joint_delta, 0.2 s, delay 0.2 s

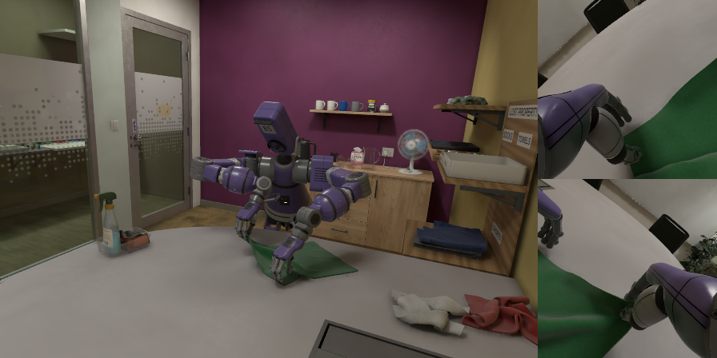R joints 134 31 -102 125 55 -101 118, 499 -84 92, 8 -4 -100, 90 -43 9, 0, tips 16 45 122, 20 57 126, 4 54 125, -12 51 121. L joints -49 147 68 81 91 -37 12, 650 89 33, -2 1 -100, -79 62 2, 44, tips 15 -17 125, 21 -76 126, 4 -76 125, -12 -77 121. Torso joints 278. Base. Camera 1693 223 617, -96 -18 -22, -19 98 4

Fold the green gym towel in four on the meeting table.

R499500500500500500500500t505532481i500476489m500490495r500500500 L464497533493467491502498t500499500m500500500r500501500 B500500500
